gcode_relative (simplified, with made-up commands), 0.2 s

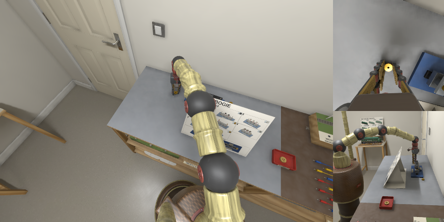R 559 638 21, -1 0 -100, 66 -75 0, 23. Base. Camera 27 246 885, 36 33 -87, 68 -73 0

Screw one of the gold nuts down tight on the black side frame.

G91 G1 X0.2 Y0.3 Z3.8 A0.0 B0.0 C0.0 S15.0
